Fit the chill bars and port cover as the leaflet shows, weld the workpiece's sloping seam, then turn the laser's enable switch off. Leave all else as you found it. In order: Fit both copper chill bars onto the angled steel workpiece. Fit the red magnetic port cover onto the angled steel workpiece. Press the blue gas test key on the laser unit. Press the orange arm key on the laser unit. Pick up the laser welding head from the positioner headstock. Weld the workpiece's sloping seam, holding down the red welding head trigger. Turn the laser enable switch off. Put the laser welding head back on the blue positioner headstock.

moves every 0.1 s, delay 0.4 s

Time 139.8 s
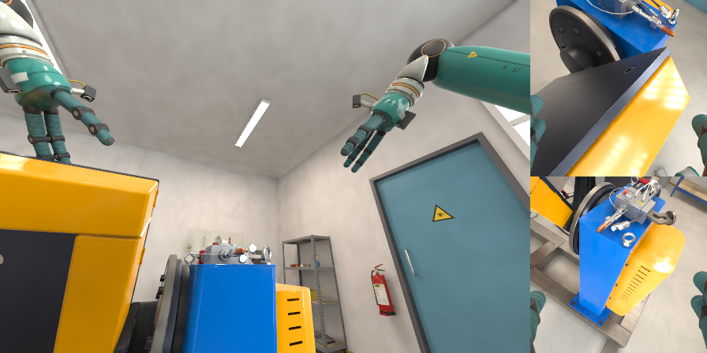C472 R548445334442562553548474584126t500425646i512574647m488574647e622469285 L417455315536573558590489459126t500575645i512426647m488426647e365464239 E497473

hold
R500496499 L500496499
R500488498501500500500e500490498 L500489498501500500500e500489496
R500479497e501480494 L500479497e500478492
R500472496501500500500e500473492 L501472497501500500500e502466486
R500471497500500500500e497473495 L501470498501500500500e506454475
R500474498501500500500e498475494 L501474499e507451469
R500478499e500477491 L500479499e510449467
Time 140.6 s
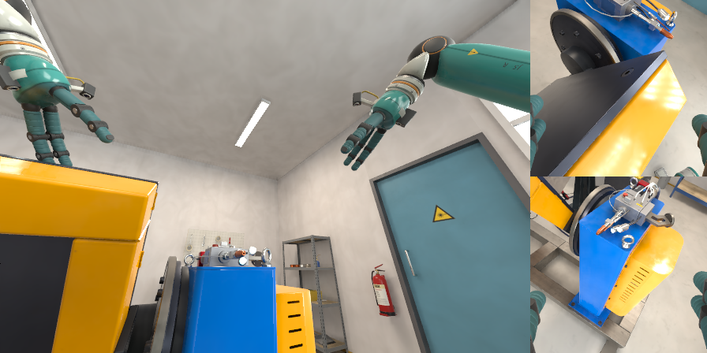C473 R548444333441561553548473583126t500425646i512574647m488574647e622470284 L417454314536573559590489459126t500575645i512426647m488426647e365465237 E497473

R500480500e500477490 L500479499e513448467
R500481501e499477490 L500480501e515449473
R500485502499500500500e499480489 L501485503499500500500e515453480
R500494505498500500500e500485488 L501494506e515457485
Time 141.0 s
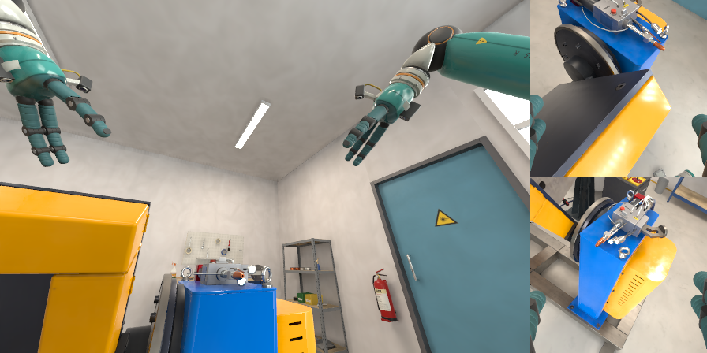C472 R548443331441560554548472583126t500425646i512574647m488574647e621470280 L418453312535572560590490458126t500575645i512426647m488426647e367458226 E497473

R500504507498500500500 L500504507498500500500e509476494
R500507505
hold
hold
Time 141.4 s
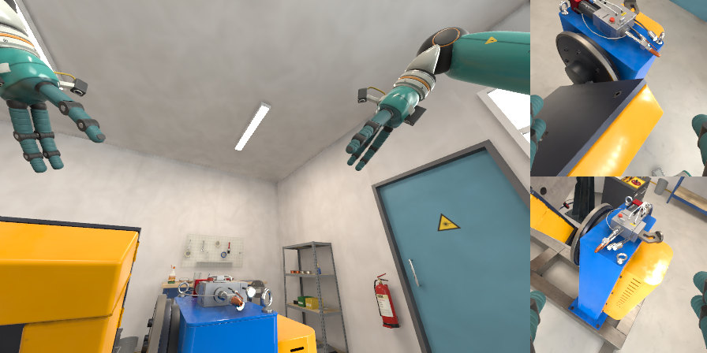C472 R548447330441561554548472583126t500425646i512574647m488574647e621472275 L418458311535572559590490459126t500575645i512426647m488426647e374448213 E497473

hold
E500637
hold
R500499501
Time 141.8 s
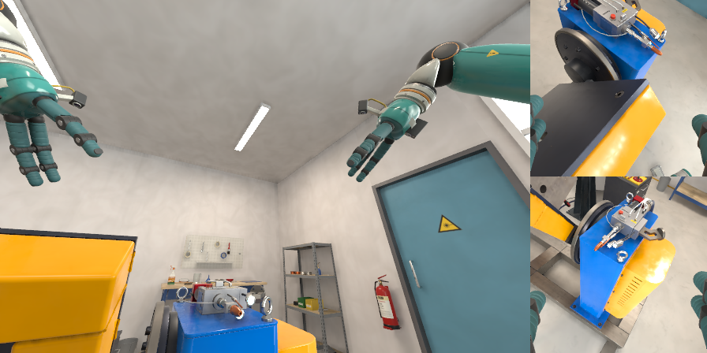C473 R548452332441562552548474584126t500425646i512574647m488574647e621474272 L417462312535574558591489459126t500575645i512426647m488426647e376444211 E497473

L500500500
hold
hold
E500504
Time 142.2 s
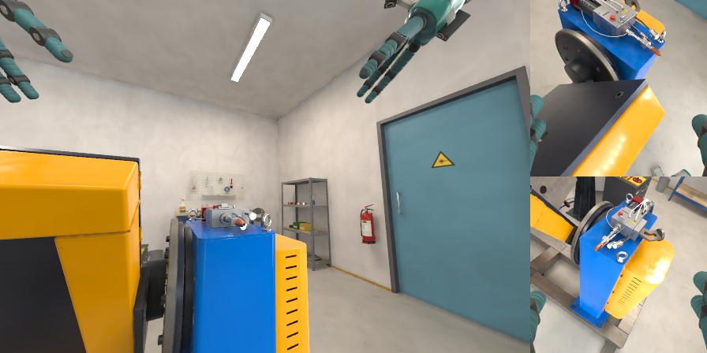C496 R548444326442562553548474584126t500425646i512574647m488574647e621466267 L418454308535573558590489459126t500575645i512426647m488426647e376437207 E497496

E503521
E508548
E511570
E512574
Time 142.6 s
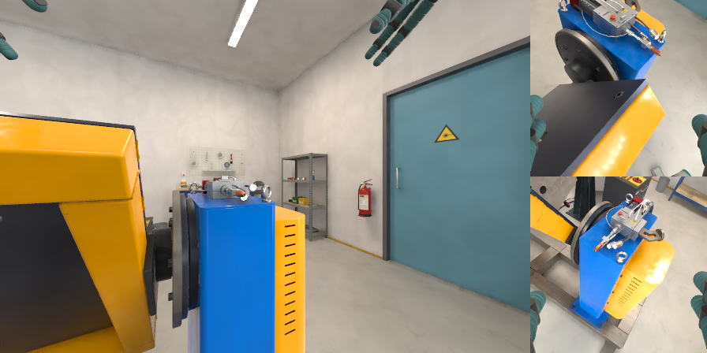C500 R548443326442562553548474584126t500425646i512574647m488574647e621464267 L418453307536573558590489459126t500575645i512426647m488426647e376435206 E497500

E508554
hold
hold
hold
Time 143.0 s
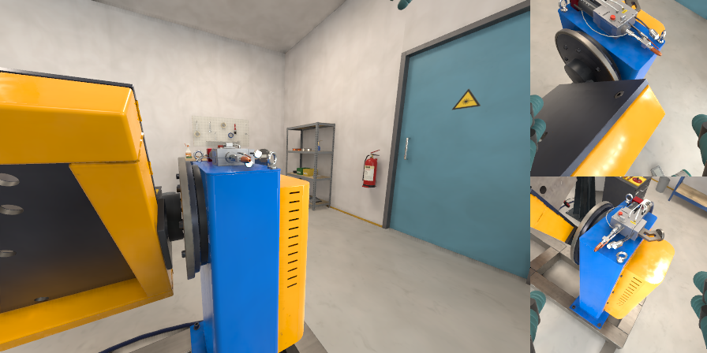C511 R552438323444562555551474582126t500425646i512574647m488574647e622460262 L420448309537573557589489456126t500575645i512426647m488426647e375431210 E499512

hold
hold
hold
hold
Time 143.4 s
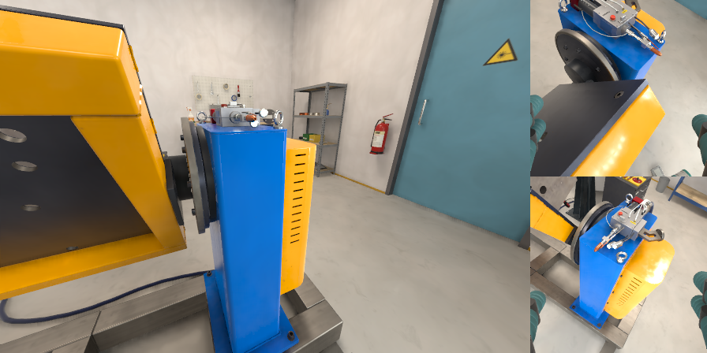C520 R554435322445562556553474581126t500425646i512574647m488574647e623457259 L422445311539573556588489454126t500575645i512426647m488426647e375427212 E500520

hold
B501498500
B501496500
B502494501
B502492501
B503490501
B503488501
B504486501
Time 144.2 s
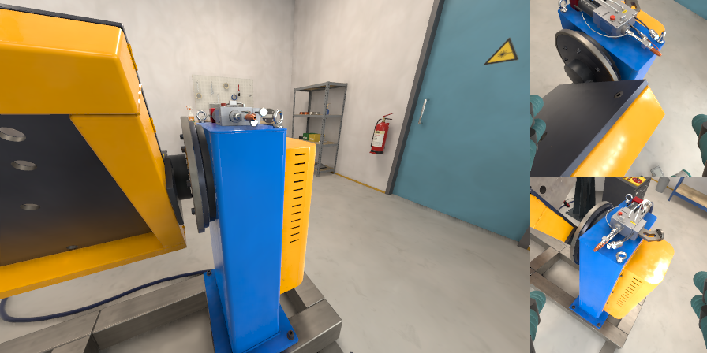C520 R554435322445562556553474581126t500425646i512574647m488574647e623457259 L422445311539573556588489454126t500575645i512426647m488426647e375427212 E500520

B504485501
B505484501
B505482502
B506480502
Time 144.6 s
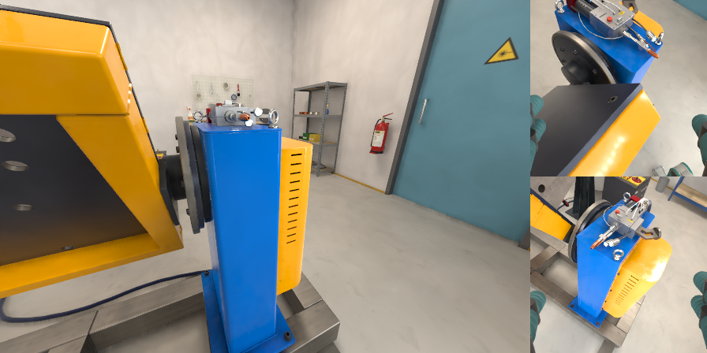C520 R554435322445562556553474581126t500425646i512574647m488574647e623457259 L422445311539573556588489454126t500575645i512426647m488426647e375427212 E500520

B506478502
B507476502
B507475502
B508474502
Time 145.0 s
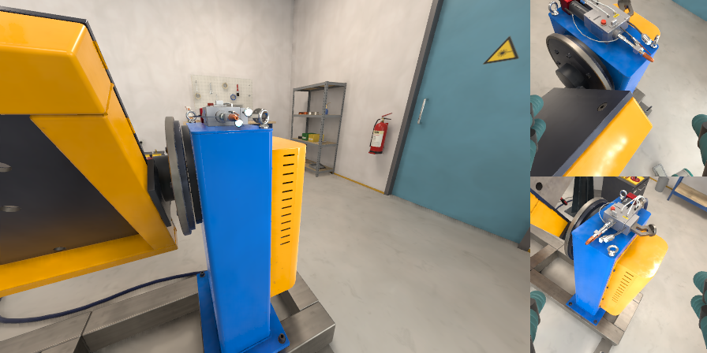C520 R554435322445562556553474581126t500425646i512574647m488574647e623457259 L422445311539573556588489454126t500575645i512426647m488426647e375427212 E500520

B508473502
B508471503
B509470503
B509468503
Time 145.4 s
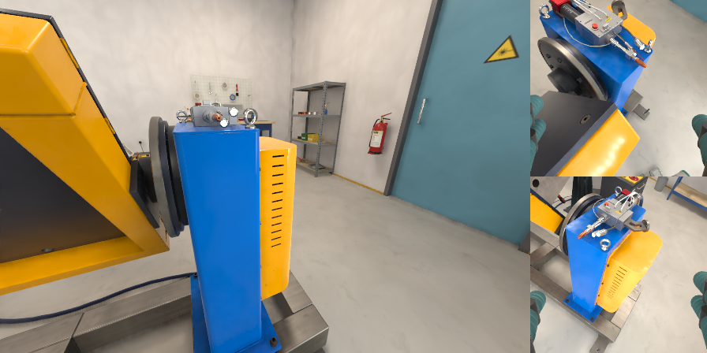C520 R554435322445562556553474581126t500425646i512574647m488574647e623457259 L422445311539573556588489454126t500575645i512426647m488426647e375427212 E500520

B509467502
B510466503
B510466503
B510465503
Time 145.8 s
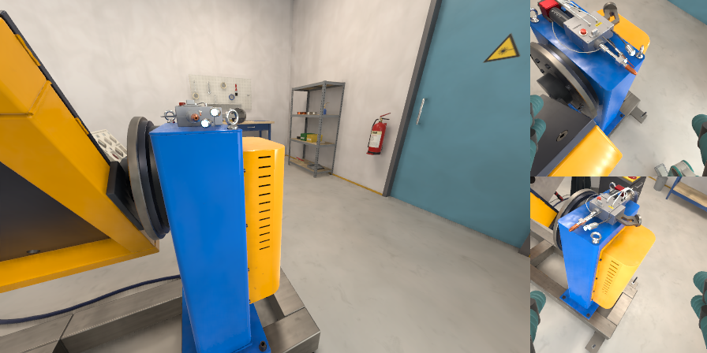C520 R554435322445562556553474581126t500425646i512574647m488574647e623457259 L422445311539573556588489454126t500575645i512426647m488426647e375427212 E500520

B511464503
B511463503
B511462503
B511461504
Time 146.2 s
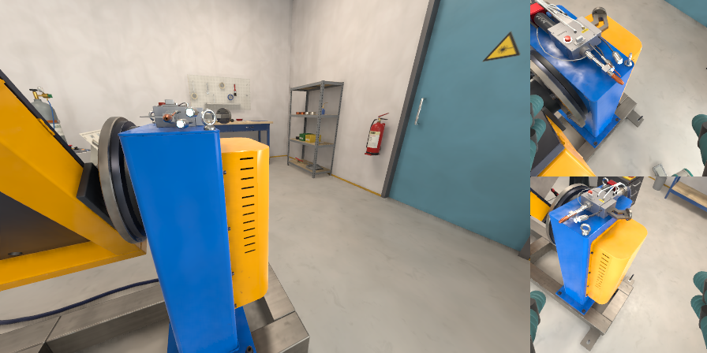C520 R554435322445562556553474581126t500425646i512574647m488574647e623457259 L422445311539573556588489454126t500575645i512426647m488426647e375427212 E500520

B511460504
B511460503
B512460503
B512460504
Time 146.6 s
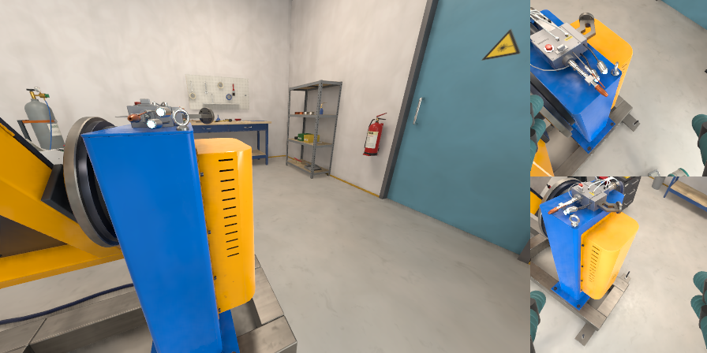C520 R554435322445562556553474581126t500425646i512574647m488574647e623457259 L422445311539573556588489454126t500575645i512426647m488426647e375427212 E500520

B512460504
B512460503
B512459503
B511459504
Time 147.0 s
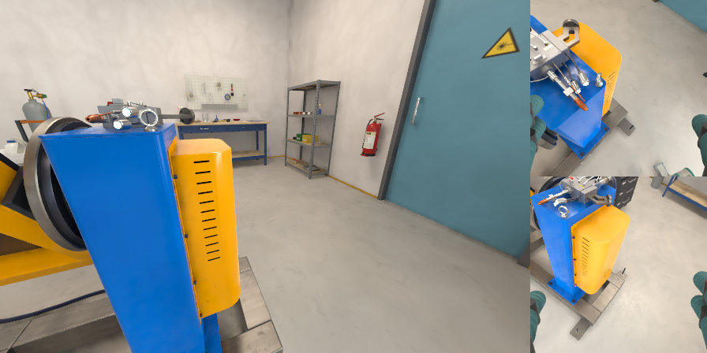C520 R554435322445561556553474581126t500425646i512574647m488574647e623457259 L422445311539573556588489454126t500575645i512426647m488426647e375427212 E500520

B511460504
B512460503
B512460503
B512460503
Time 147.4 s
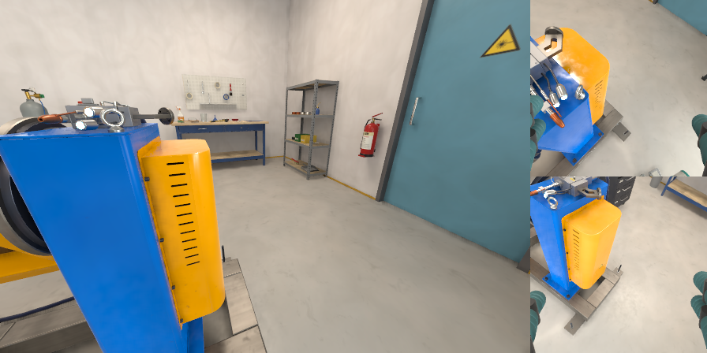C520 R554435322445562556553474581126t500425646i512574647m488574647e623457259 L422445311539573556588489454126t500575645i512426647m488426647e375427212 E500520

B511461504
B511462504
B511462503
B511463503
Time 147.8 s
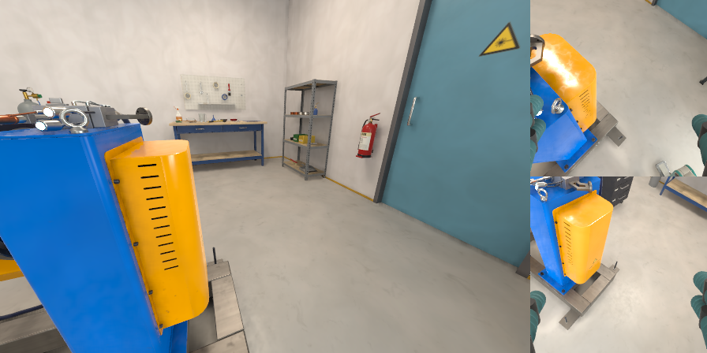C520 R554435322445562556553474581126t500425646i512574647m488574647e623457259 L422445311539573556588489454126t500575645i512426647m488426647e375427212 E500520

B510464503
B510465503
B510465503
B510466503
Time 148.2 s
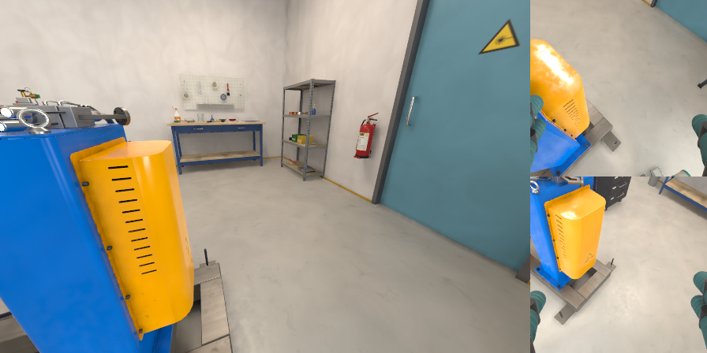C520 R554435322445561556553474581126t500425646i512574647m488574647e623457259 L422445311539573556588489454126t500575645i512426647m488426647e375427212 E500520

B509468503
B509469503
B509470502
B508471502
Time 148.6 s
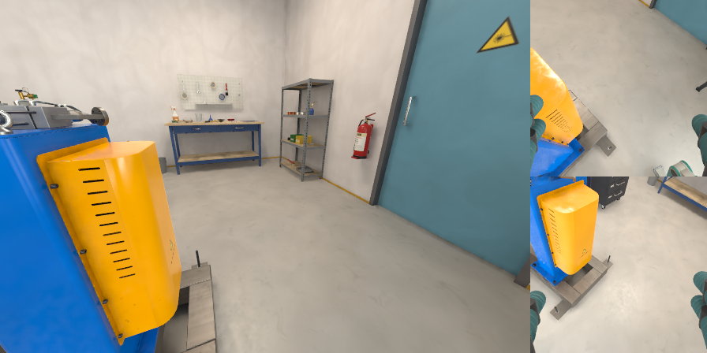C520 R554435322445561556553474581126t500425646i512574647m488574647e623457259 L422445311539573556588489454126t500575645i512426647m488426647e375427212 E500520

B508473502
B508474503
B507476502
B506477502
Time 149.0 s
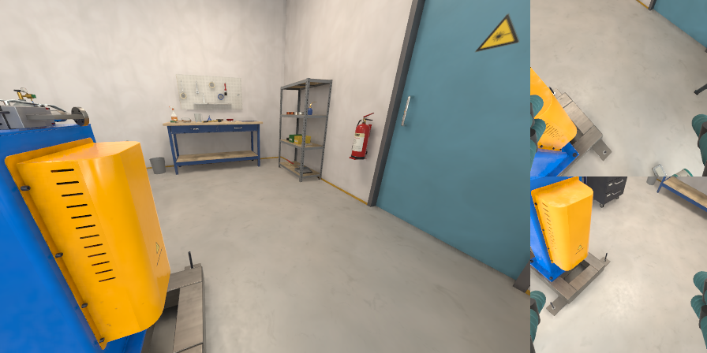C520 R554435322445561556553474581126t500425646i512574647m488574647e623457259 L422445311539573556588489454126t500575645i512426647m488426647e375427212 E500520

B506479502
B506480502
B505482501
B505484501
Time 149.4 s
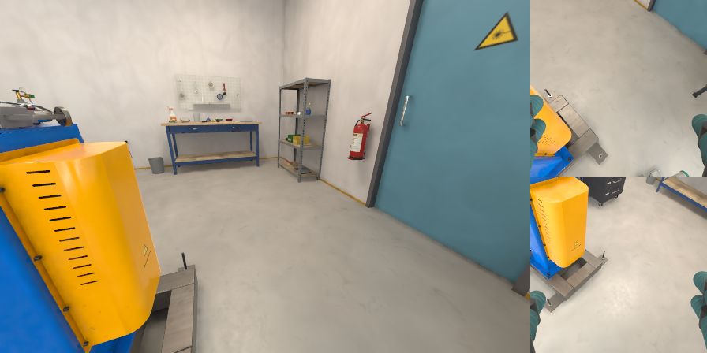C520 R554435322445562556553474581126t500425646i512574647m488574647e623457259 L422445311539573556588489454126t500575645i512426647m488426647e375427212 E500520

B504485501
B504487501
B503489501
B503491501
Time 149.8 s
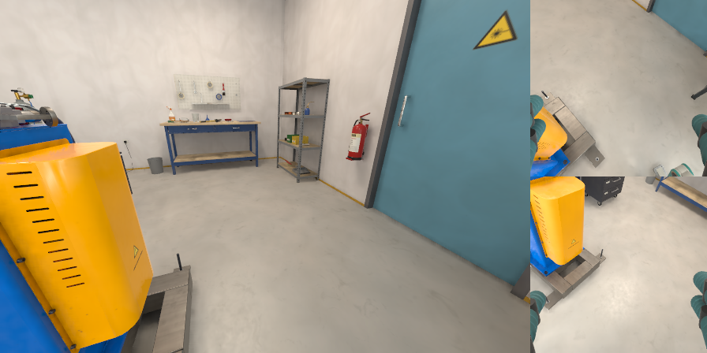C520 R554435322445561556553474581126t500425646i512574647m488574647e623457259 L422445311539573556588489454126t500575645i512426647m488426647e375427212 E500520

B502492501
B502494501
B501496500
hold
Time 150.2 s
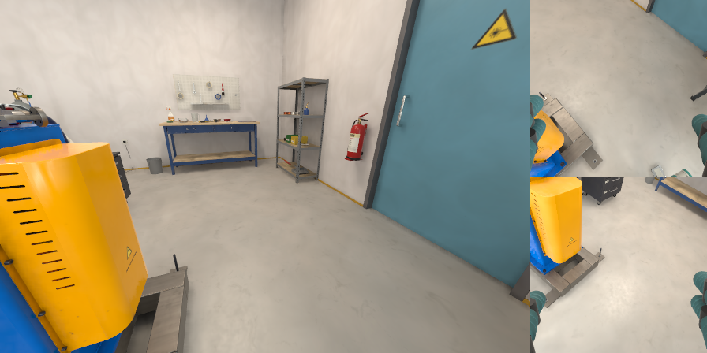C520 R554435322445561556553474581126t500425646i512574647m488574647e623457259 L422445311539573556588489454126t500575645i512426647m488426647e375427212 E500520

L499500500 B502499501
B507497502
B515494504
B523490505
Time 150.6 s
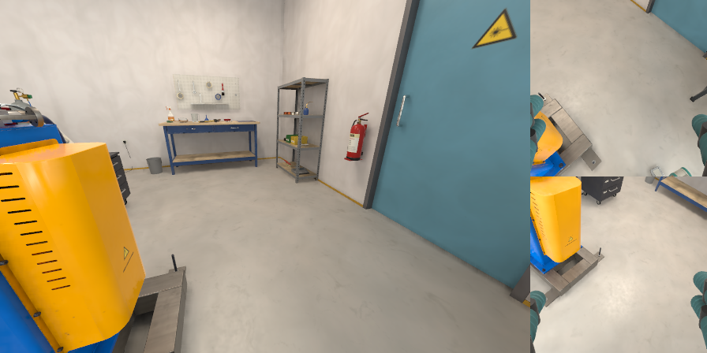C520 R554435322445561556553474581126t500425646i512574647m488574647e623457259 L422445311539573556588489454126t500575645i512426647m488426647e375427212 E500520

B530486507
B537484509
B543482510
B548479511
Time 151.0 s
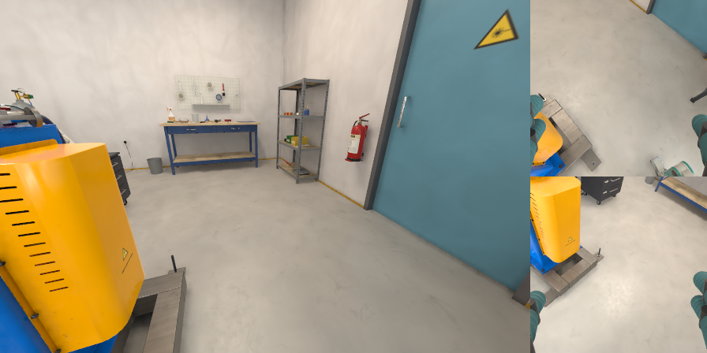C520 R554434322445561557553473581126t500425646i512574647m488574647e623457260 L422445311539573556588489454126t500575645i512426647m488426647e375427213 E500520

B553477513
B557475514
B560474514
B563473514
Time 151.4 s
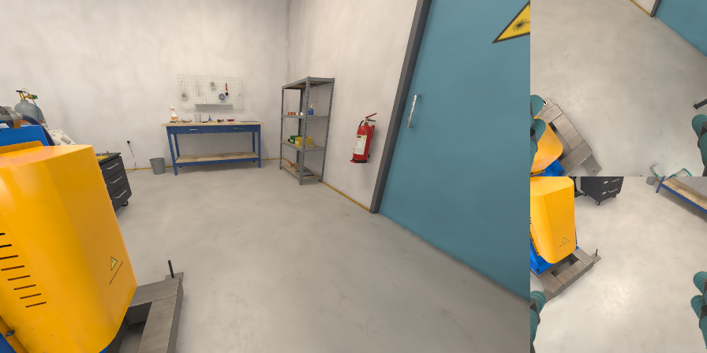C520 R554435322445561556553473581126t500425646i512574647m488574647e623457259 L422445311539573556588489454126t500575645i512426647m488426647e375427213 E500520

B564473515
B565473516
B564473516
B563473515
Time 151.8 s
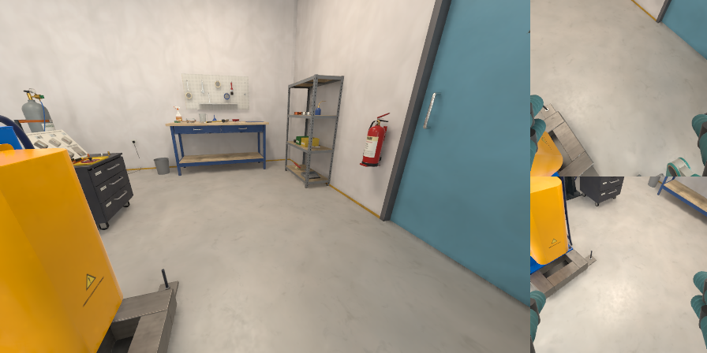C520 R554435322445561556553474581126t500425646i512574647m488574647e623457259 L422445311539573556588489454126t500575645i512426647m488426647e375427212 E500520

B561474514
B558475514
B554476513
B550478512
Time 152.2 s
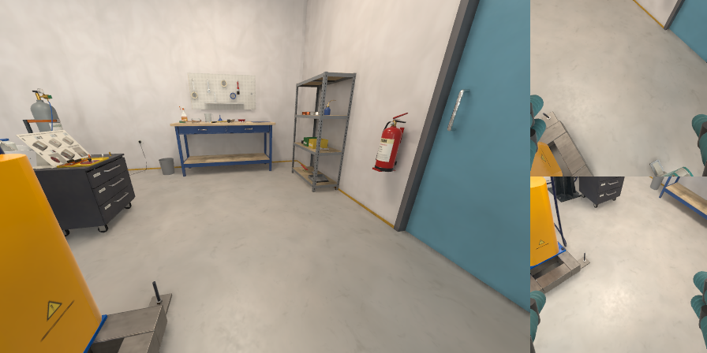C520 R554435322445562556553474581126t500425646i512574647m488574647e623457259 L422445311539573556588489454126t500575645i512426647m488426647e375427212 E500520

B545481510
B539484509
B532486508
B525489506
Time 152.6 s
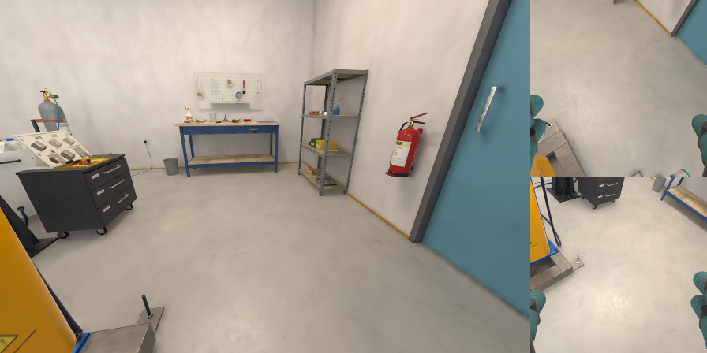C520 R554435322445562556553474581126t500425646i512574647m488574647e623456259 L422445311539573556588489454126t500575645i512426647m488426647e375427212 E500520

B518492504
B510495502
B504498501
B503500501
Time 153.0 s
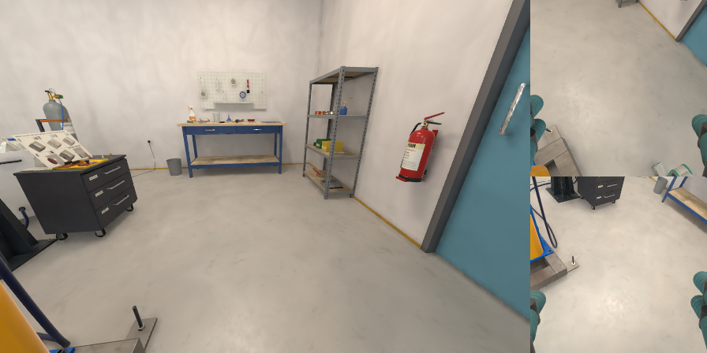C520 R554435322445562556553474581126t500425646i512574647m488574647e623456259 L422445311539573556588489454126t500575645i512426647m488426647e375427212 E500520

B506501501
B510501502
B515501502
B519501503
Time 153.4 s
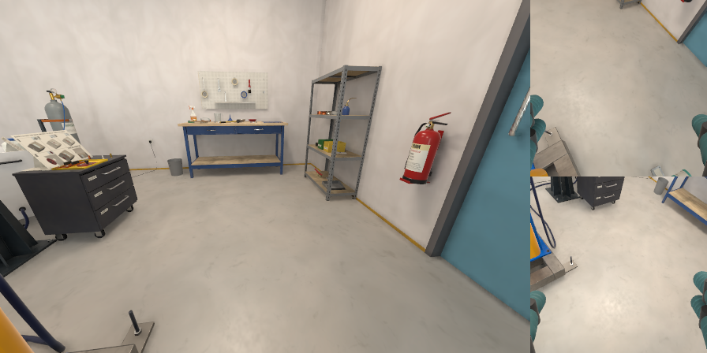C520 R554435322445562556553474581126t500425646i512574647m488574647e623457259 L422445311539573556588489454126t500575645i512426647m488426647e375427212 E500520

B523502503
B526502504
B530503505
B533503506
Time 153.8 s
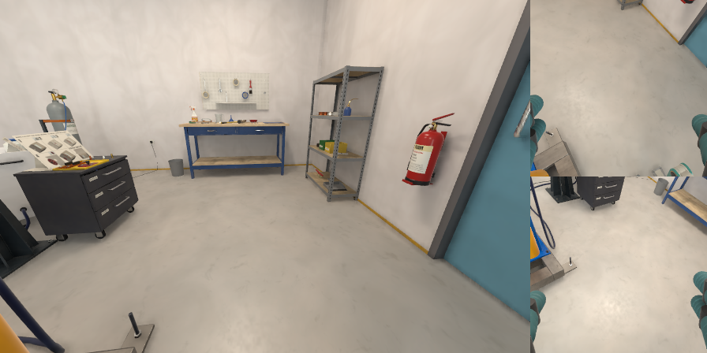C520 R554435322445561556553474581126t500425646i512574647m488574647e623457259 L422445311539573556588489454126t500575645i512426647m488426647e375427212 E500520

B537503506
B540503506
B543504507
B546504507
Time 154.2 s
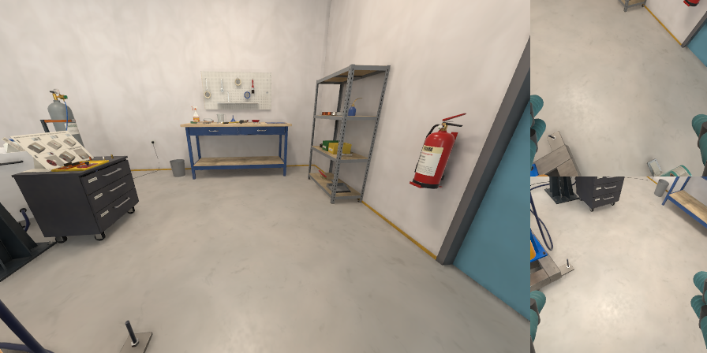C520 R554435322445561556553474581126t500425646i512574647m488574647e623457259 L422445311539573556588489454126t500575645i512426647m488426647e375427213 E500520

B550505508
B553505508
B556505509
B558505509
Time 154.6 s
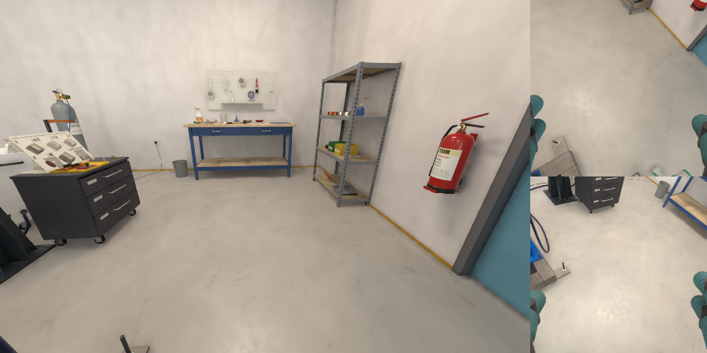C520 R554435322445561556553474581126t500425646i512574647m488574647e623457259 L422445311539573556588489454126t500575645i512426647m488426647e375427212 E500520

B560505510
B562506510
B565506510
B567506510
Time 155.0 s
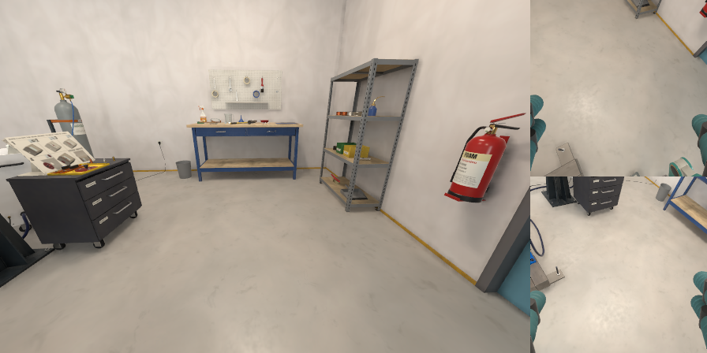C520 R554435322445561556553474581126t500425646i512574647m488574647e623457259 L422445311539573556588489454126t500575645i512426647m488426647e375427212 E500520

B569506511
B570507512
B571507512
B572507511
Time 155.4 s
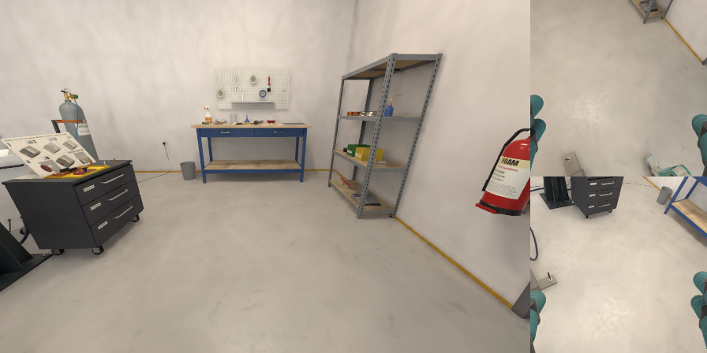C520 R554435322445561556553474581126t500425646i512574647m488574647e623457259 L422445311539573556588489454126t500575645i512426647m488426647e375427212 E500520

B574507511
B574507512
B575507512
B575507512
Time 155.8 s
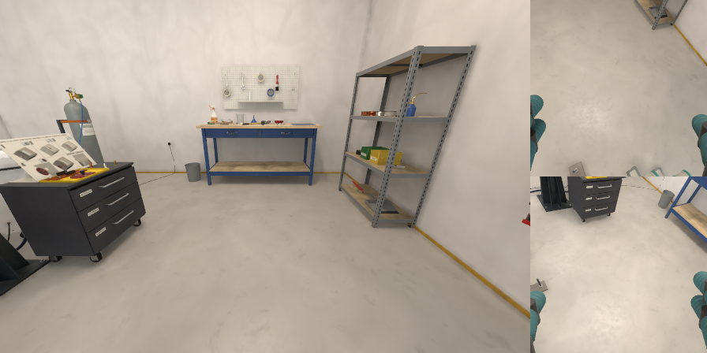C520 R554435322445561556553474581126t500425646i512574647m488574647e623457259 L422445311539573556588489454126t500575645i512426647m488426647e375427212 E500520

B575507512
B575507512
B575507512
B574507512
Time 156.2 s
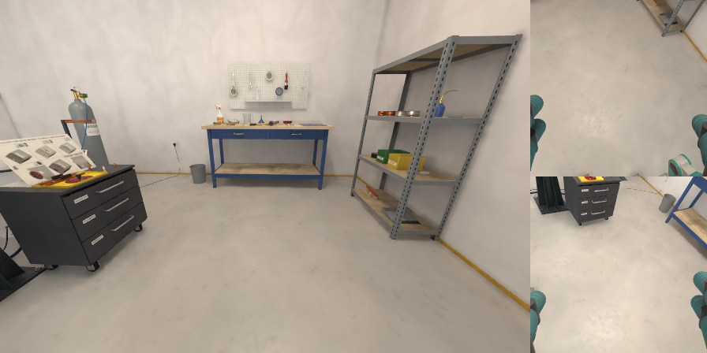C520 R554435322445562556553474581126t500425646i512574647m488574647e623457259 L422445311539573556588489454126t500575645i512426647m488426647e375427212 E500520

B573507511
B572506511
B572506511
B570507512
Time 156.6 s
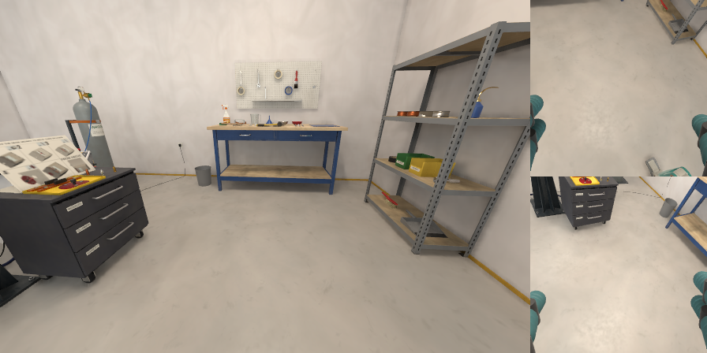C520 R554435322445561556553474581126t500425646i512574647m488574647e623457259 L422445311539573556588489454126t500575645i512426647m488426647e375427212 E500520

B568507511
B567506511
B565506510
B563506510
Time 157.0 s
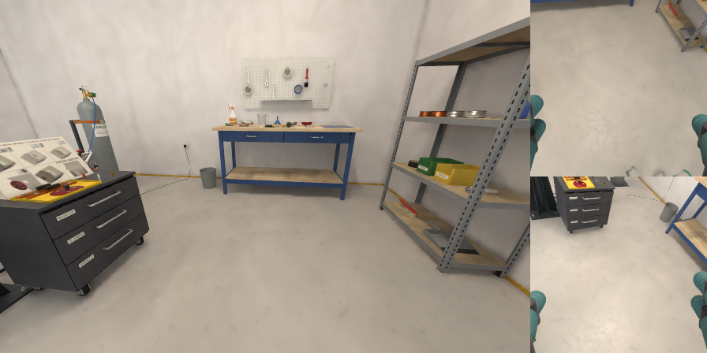C520 R554435322445561556553474581126t500425646i512574647m488574647e623457259 L422445311539573556588489454126t500575645i512426647m488426647e375427212 E500520

B560505509
B558505509
B555505509
B553505509
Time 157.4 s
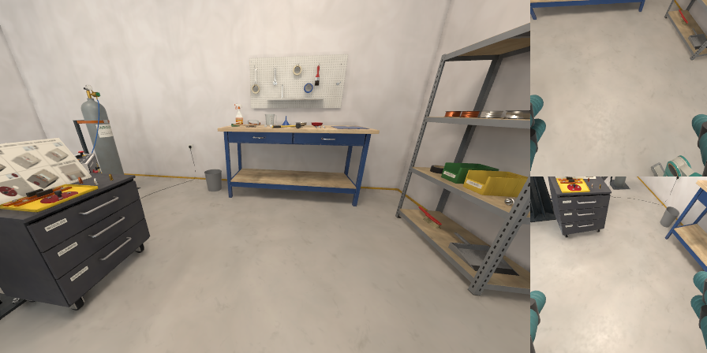C520 R554435322445561556553474581126t500425646i512574647m488574647e623457259 L422445311539573556588489454126t500575645i512426647m488426647e375427212 E500520

B550504508
B546504507
B543504507
B540504506
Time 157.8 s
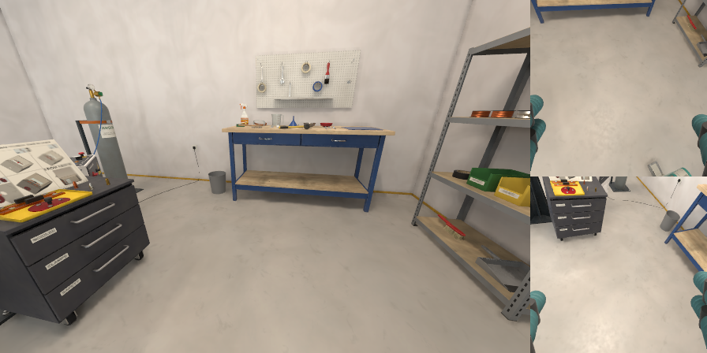C520 R554435322445562556553474581126t500425646i512574647m488574647e623457259 L422445311539573556588489454126t500575645i512426647m488426647e375427212 E500520

B537503506
B533503505
B530503505
B526502504
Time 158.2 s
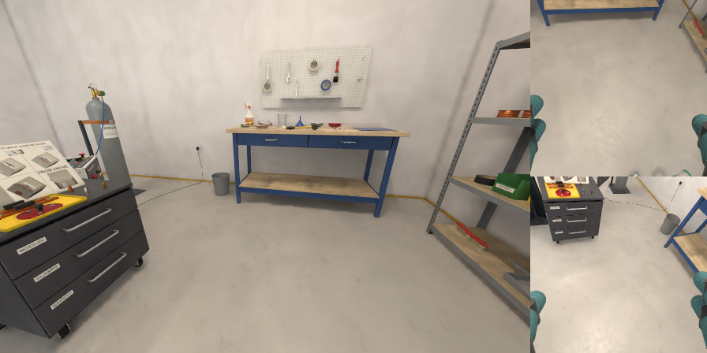C520 R554435322445562556553474581126t500425646i512574647m488574647e623457259 L422445311539573556588489454126t500575645i512426647m488426647e375427212 E500520

B522502504
B518501503
B514501502
B510501501
